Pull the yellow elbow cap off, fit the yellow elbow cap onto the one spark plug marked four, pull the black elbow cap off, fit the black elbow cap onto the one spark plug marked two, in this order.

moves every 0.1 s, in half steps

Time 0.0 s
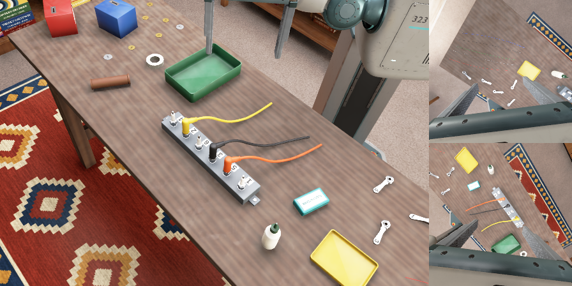C553 R521625401500600500400500504128e491593472 L633643310500600500400500504128e699598360

R502500502500500500483 L502500502
R496506506500504500500e502498504
R485516509500510500472e501500514
R467536513500522500500e501504534
R446558519500538500483e503506554 L504502504
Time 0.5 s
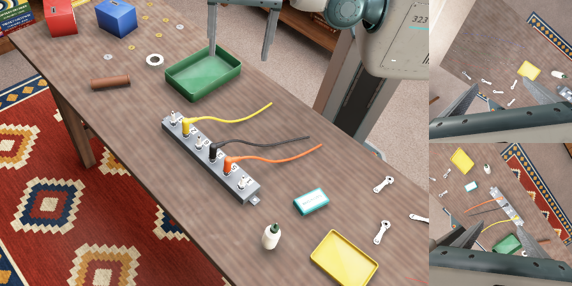C553 R518629402500600500401500512081e491594475 L633643310500600500400500504128e699598360

R430582526500550500500e499524564
R419600531500558502484e494542566
R417614531500562502500e504524571 L502500502
R419624529500562502483e514502569
R425630528500564502500e519488560
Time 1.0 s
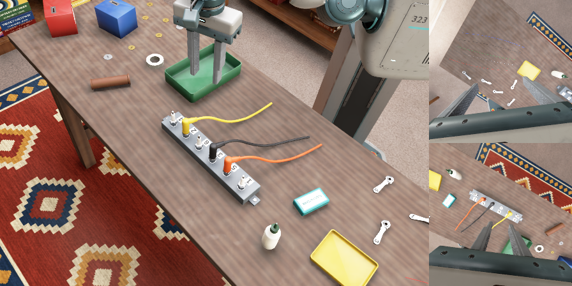C553 R501650407501600500414501551046e491599489 L632643310500600500400500504128e699598360

R434634526500564502490
R444634523500564502500
R456632518500564502500
R469618513500562502500
R481602510500558502500
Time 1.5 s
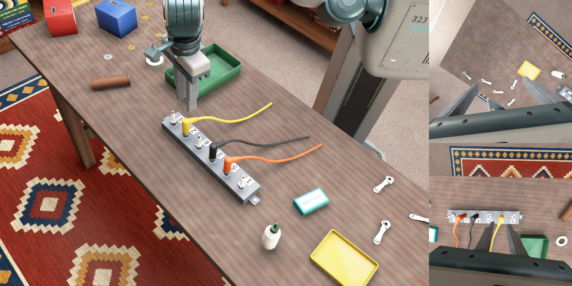C553 R491677411501600500445500584036e493599495 L633643310500600500400500504128e699598360

R491578507500550502500
R498556504498538502500
R500534502498524502500
hold
R502506502
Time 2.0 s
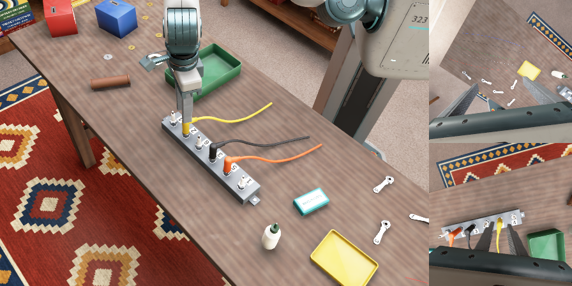C553 R490687411500600500465500594036e492599494 L633643310500600500400500504128e699598360

R502502502500500500500
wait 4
R504500502
hold
hold
hold
R504512502
R506526501
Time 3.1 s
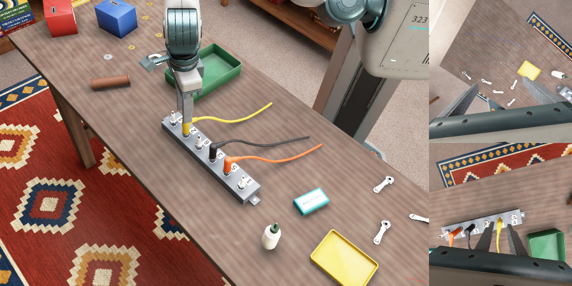C553 R490687411500600500465500594036e492599494 L633643310500600500400500504128e699598360

R506546501
R504558500
R502560500
R502554502
R502540502
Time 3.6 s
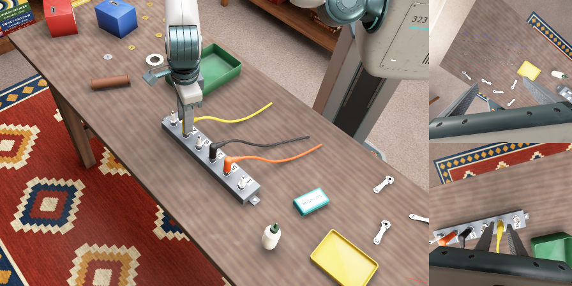C553 R491698411500600500465500594036e491602492 L633643310500600500400500504128e699598360

R502528502
R502516502
hold
hold
R502502502500500500464
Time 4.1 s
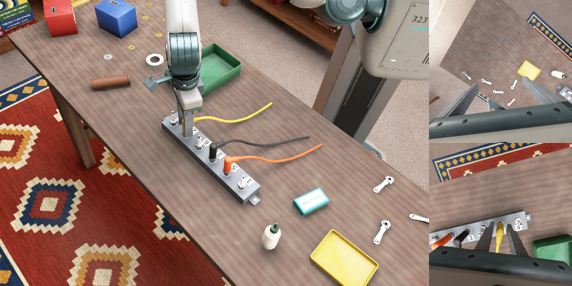C553 R491701411500600500465500594036e490603491 L633643310500600500400500504128e699598360

hold
R502500502
hold
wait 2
R502492502
R502484502
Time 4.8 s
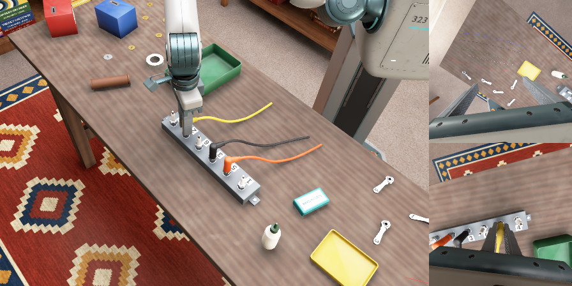C553 R491701411500600500465500594019e490603491 L633643310500600500400500504128e699598360

R502478502
R502472502
R502468502
R502464504
R502464504
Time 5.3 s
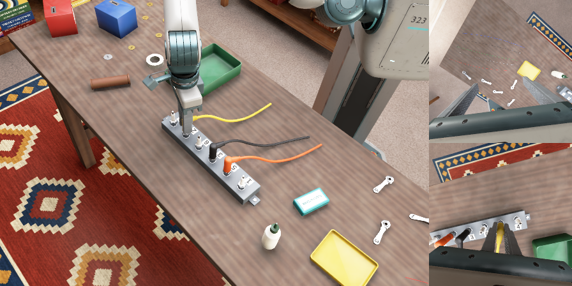C553 R491699411500600500465500594019e490602491 L632643310500600500400500504128e699598360

R502464504
R502460504
R499460506
R487456515
R474454528
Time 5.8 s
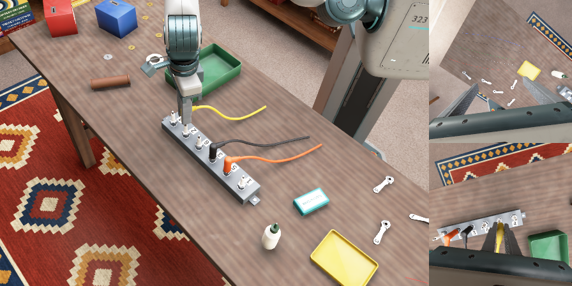C553 R490690412500600500465500594019e492600494 L632643310500600500400500504128e699598360

R462470547
R455490556
R462512547
R473522532
R488520517
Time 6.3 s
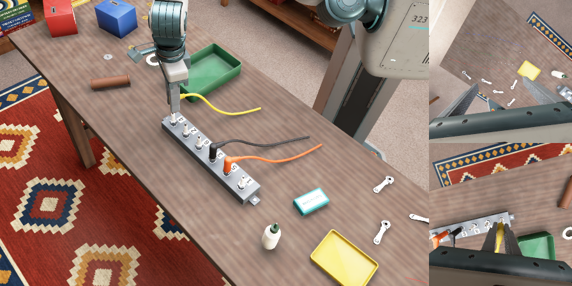C553 R482689421500600500465500594019e496596501 L633643310500600500400500504128e699598360

hold
hold
hold
R502510502
R500520502
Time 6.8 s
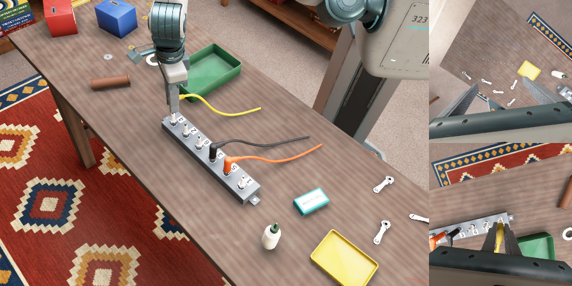C553 R482691421500600500465500594019e496596501 L633643310500600500400500504128e699598360

R500532500
R500536500
R502538502
R504538502
R502538502
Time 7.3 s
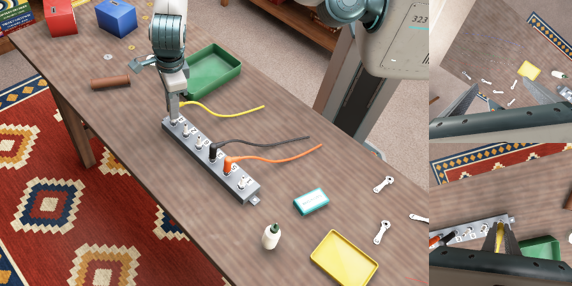C553 R482697421500600500465500594019e494598499 L633643310500600500400500504128e699598360

R502534502
R502536502
R502534502
R502538502
R502540502
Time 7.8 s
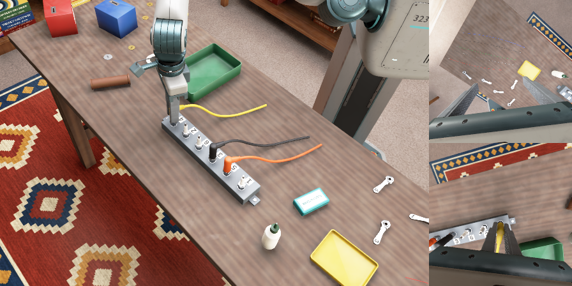C553 R482701421499600500465500594019e494599498 L633643310500600500400500504128e698598360

R502536502
R502532502
hold
R502530502
R502518502
R502508502
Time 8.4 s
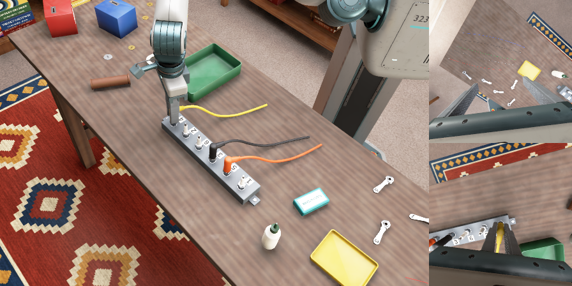C553 R482702421500600500465500594019e493600498 L633643310500600500400500504128e698598360

R502500502
R502496502
R502494502
hold
hold
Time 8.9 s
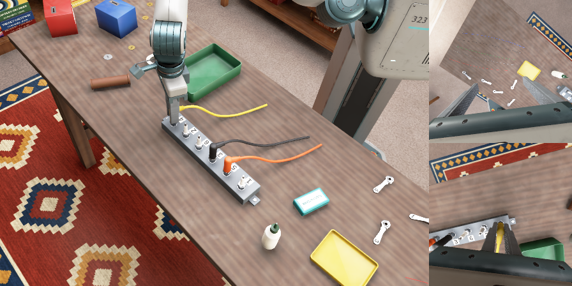C553 R482702421500600500465500594019e494599498 L632643310500600500400500504128e699598360

R502496502
R502498502500500500517
hold
hold
R502504502
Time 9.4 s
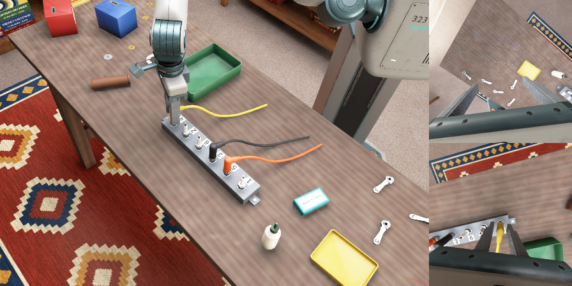C553 R482701421500600500465500594036e494599498 L633643310500600500400500504128e699598360

R502502502
R502488502
R502470502e503500508
R502448502
R504432500
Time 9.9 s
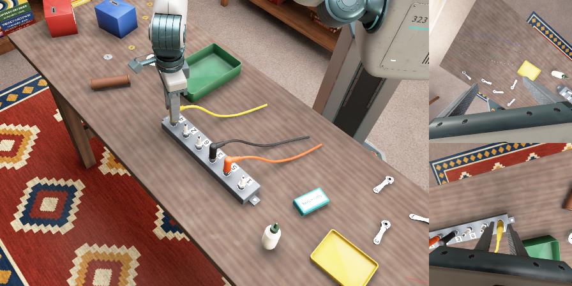C553 R481696421500600500465500594036e494599500 L633643310500600500400500504128e699598360

R513424491
R526426476500498500500
R548448454500496500500
R566470433500494500500
R579490420500492500500
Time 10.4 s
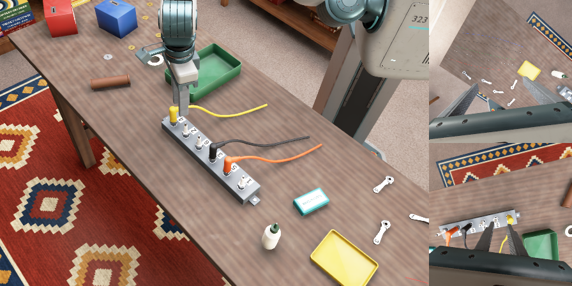C553 R489684413500600500463500593036e494597497 L633643310500600500400500504128e699598360

R582498415500492498500
R584502415500492498500
R581502419500492500500
R574504428498492500500
R561508439498494500500
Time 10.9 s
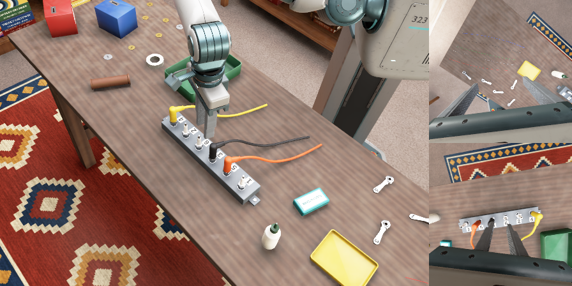C553 R505684396500600500457499590036e486608480 L633643310500600500400500504128e699598360

R544516458498494498500
R528520474
R515516489
hold
hold
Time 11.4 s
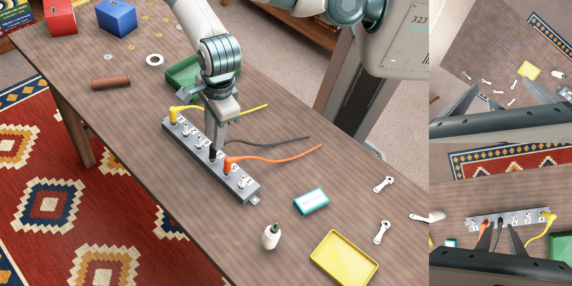C553 R509687391500600500455500590036e484617472 L633643310500600500400500504128e699598360

hold
hold
R500514500
R500528500
R502546500
R502558502
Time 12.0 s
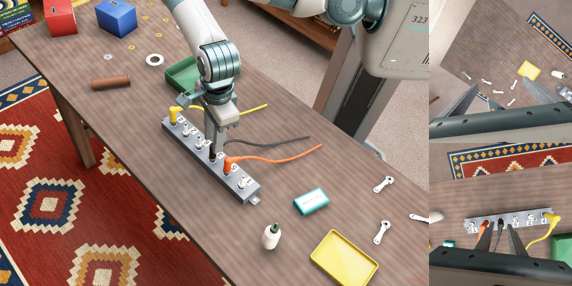C553 R509691391501600500455500590036e483618472 L633643310500600500400500504128e699598360

R502560502
R502554502
R502542502
R504530502
R502518504500500502500
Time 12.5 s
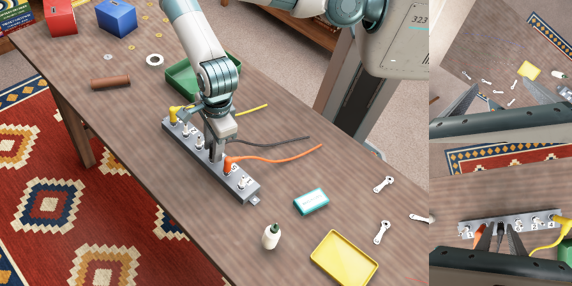C553 R509701391501600500455500590036e483620471 L633643310500600500400500504128e699598360

R502508502
hold
R502500502500500500464
hold
hold
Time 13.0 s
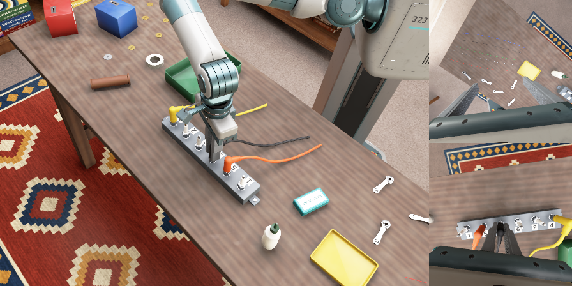C553 R509702391500600500455500590019e483620470 L633643310500600500400500504128e699598360

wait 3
R502490500
R502482500
R502478500
R502472500
R502468500
R502464500
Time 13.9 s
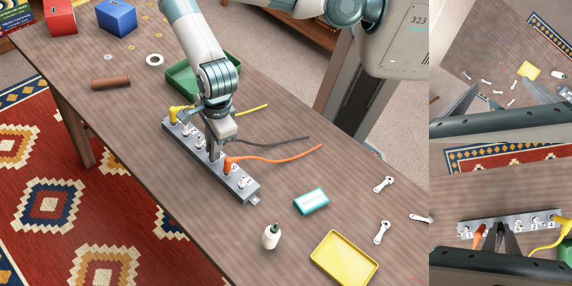C553 R509701391501600501455499589019e483620470 L632643310501600500400501504128e699598360

R502464500
R502462500
R502444502
R502446502
R493448511
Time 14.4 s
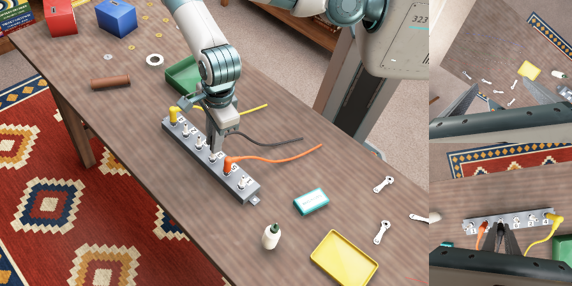C553 R509692391500600500455500590019e483618472 L633643310500600500400500504128e699598360

R482470523
R462480545
R446490564 L504500504
R433492577
R431498578
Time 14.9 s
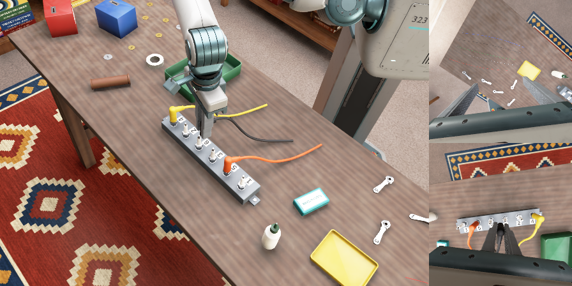C553 R501687399500600500455500589019e488605482 L633643310500600500400500504128e699598360

R438504573
R447512560
R464518541
R480522526
hold
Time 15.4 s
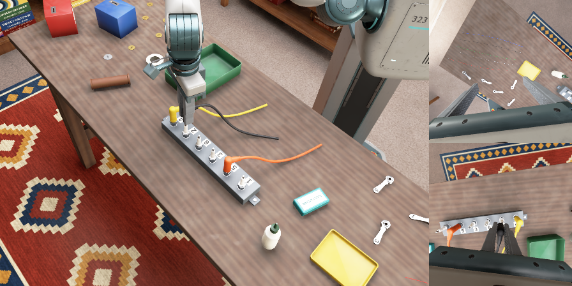C553 R491689410501600500455500590019e492598492 L633643310500600500400500504128e699598360

hold
R502502502
hold
hold
R502512502
R502522502
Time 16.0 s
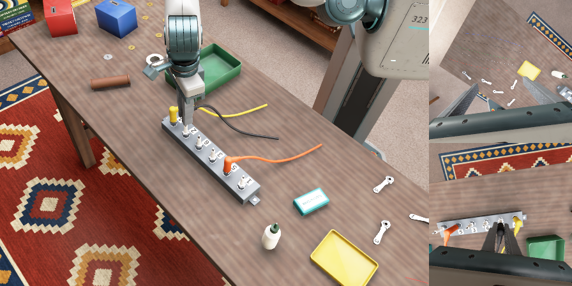C553 R491691411500600500455500590019e492598492 L633643310500600500400500504128e699598360

R502532502
R500536502
R502538502
R502538502
R502538502
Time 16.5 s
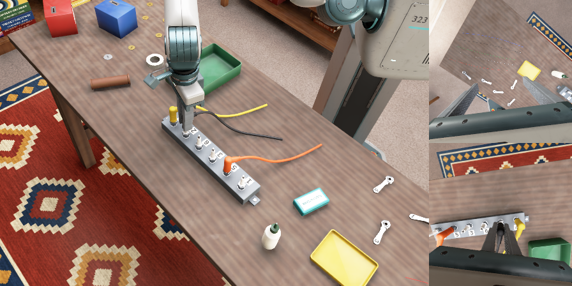C553 R491698411500600500455500590019e491600491 L633643310500600500400500504128e699598360

R502536502
R502536502
R502536502
R502538502
R502542502
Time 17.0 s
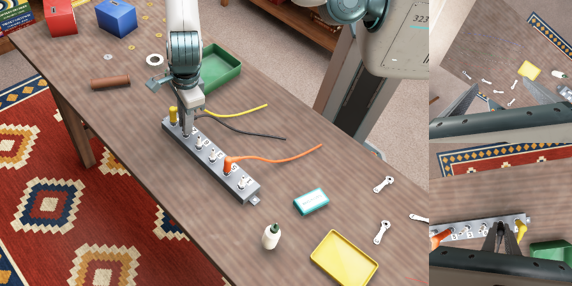C553 R491700411499600500456500590019e490601490 L633643310500600500400500504128e698598360

R502536502
R502532502
hold
R502530502
R502520502
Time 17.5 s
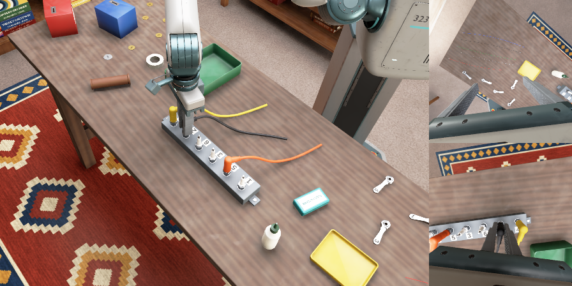C553 R491702411500600500456500590019e490602489 L633643310500600500400500504128e698598360

R502508502
R502502502
R502496502
hold
hold
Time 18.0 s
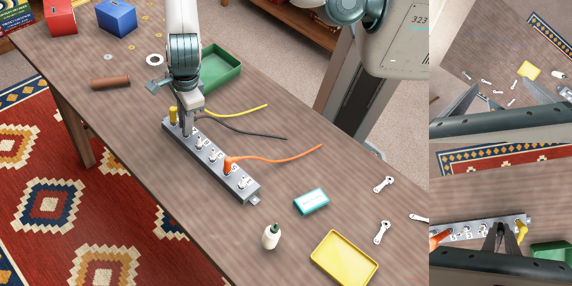C553 R491702411500600500455500590019e490601490 L632643310500600500400500504128e698598360

hold
R502498502
R502500502500500500517
hold
R502502502
hold
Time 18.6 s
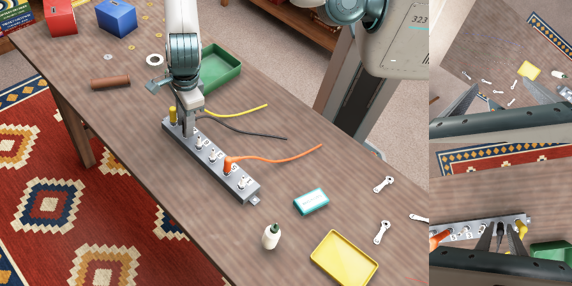C553 R491702411500600500455500590036e490601490 L633643310500600500400500504128e699598360

R502500500
R502486500
R502468502e503496510
R502444502e507492517
R502426502
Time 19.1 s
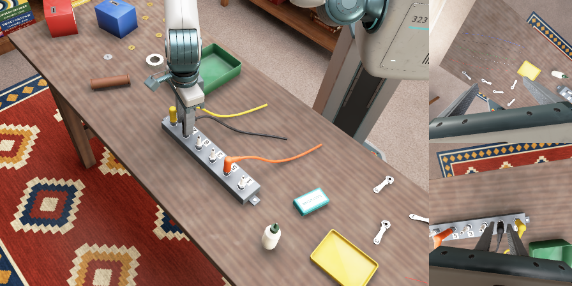C553 R491699411500600500455500589036e491601491 L633643310500600500400500504128e699598360

R504412504
R508402505500500500525
R519396510
R529392515500500500537
R538402519
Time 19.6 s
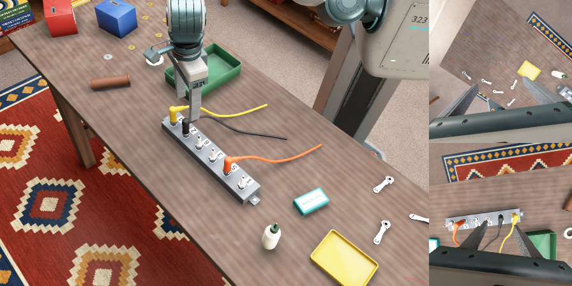C553 R493677412500600500455500590074e495595496 L633643310500600500400500504128e699598360

R542418520500500500506
R539442517
R531462515
R519480510
hold
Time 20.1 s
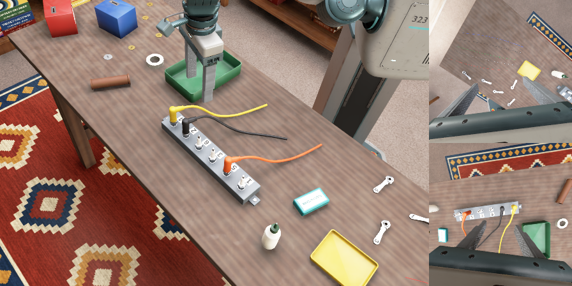C553 R500665415500600500455500590080e498590500 L633643310500600500400500504128e699598360

hold
hold
hold
hold
hold
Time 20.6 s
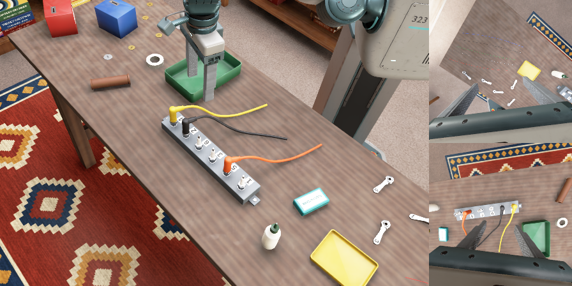C553 R500664415500600500455500590080e498590500 L633643310500600500400500504128e699598360

hold
hold
hold
hold
hold
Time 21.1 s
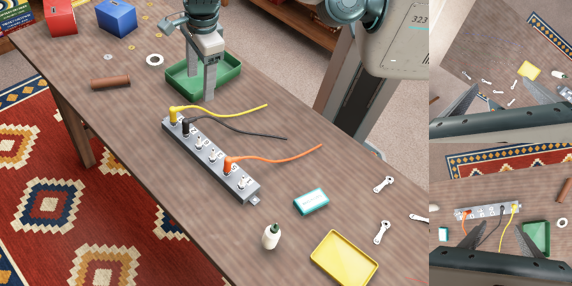C553 R500664415500600500455500590080e498590500 L633643310500600500400500504128e699598360

done
